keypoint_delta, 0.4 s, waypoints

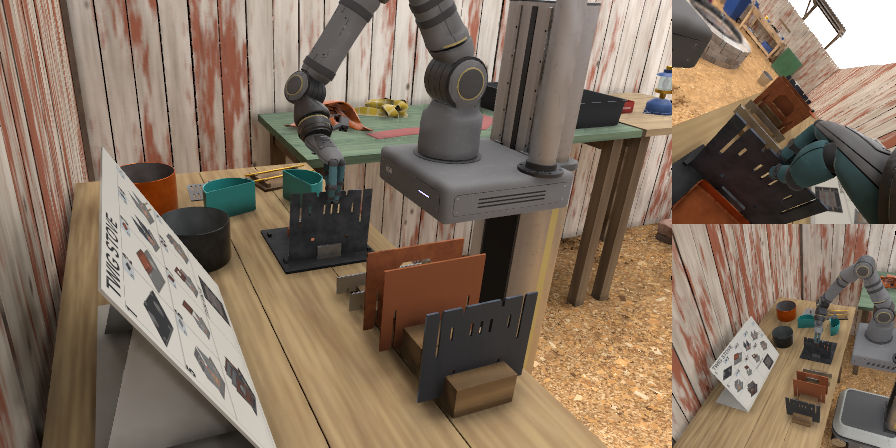R 4 368 945, 4 98 -18, 37 -18 -91, 0, tips 13 33 104, 18 42 105, 3 42 105. Base. Camera 497, 1 41 91, 100 -3 0

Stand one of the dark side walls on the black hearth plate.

R492504496512500504512500504t505534481i497477487m501488493 B500500500
